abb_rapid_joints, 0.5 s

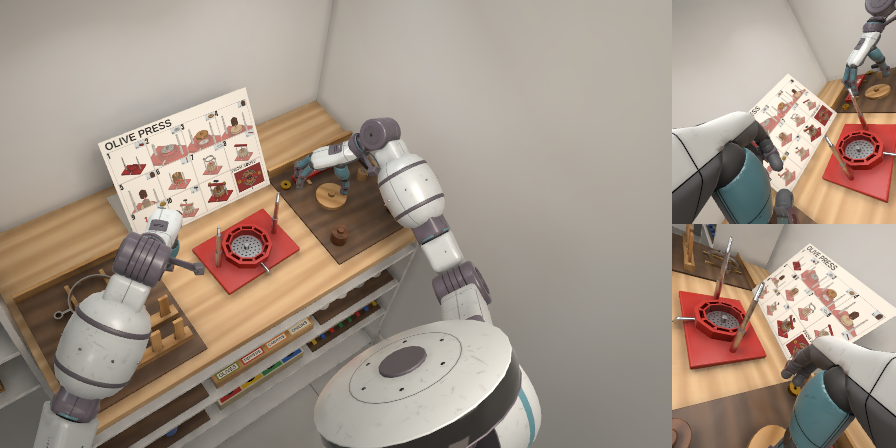R joints 40 41 -3 80 67 -85 -45, 717 -478 103, 0 1 -100, 71 71 1, 103, tips 21 -4 153, 34 120 155, 9 120 155. L joints 55 29 -39 118 43 -82 21, 654 13 260, 15 -10 -98, -80 57 -18, 14, tips 24 -34 134, 26 -83 135, 8 -54 93. Torso joints 558. Base. Camera -51 316 1430, 39 -45 -80, -60 -79 15
T_ROB_R: MoveAbsJ [39.9,40.7,-3.5,79.6,67.2,-84.8,-45.4], vmax, fine, tool0;
T_ROB_R: g_MoveTo 103.4;
T_ROB_R: Set_thumb [21.1,-4.1,153.2];
T_ROB_R: Set_index [33.6,120.0,154.5];
T_ROB_R: Set_middle [9.2,119.5,154.6];
T_ROB_L: MoveAbsJ [54.9,29.4,-38.8,118.0,42.6,-82.4,21.2], vmax, fine, tool0;
T_ROB_L: g_MoveTo 14.4;
T_ROB_L: Set_thumb [24.3,-33.8,133.8];
T_ROB_L: Set_index [25.8,-83.0,135.1];
T_ROB_L: Set_middle [8.4,-54.3,93.3];
Set_torso [558.1];
Set_base [0.0,0.0,0.0];

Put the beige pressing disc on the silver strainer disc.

T_ROB_R: MoveAbsJ [41.7,41.3,-4.3,69.3,69.7,-84.2,-58.6], vmax, fine, tool0;
T_ROB_R: g_MoveTo 103.9;
T_ROB_R: Set_thumb [21.5,-4.3,153.2];
T_ROB_R: Set_index [33.6,119.9,154.5];
T_ROB_R: Set_middle [9.2,120.2,154.6];
T_ROB_L: g_MoveTo 14.7;
T_ROB_L: Set_thumb [24.4,-33.7,133.8];
T_ROB_L: Set_index [25.3,-82.8,135.1];
T_ROB_L: Set_middle [9.1,-54.5,93.1];
Set_base [0.0,-0.2,0.0];
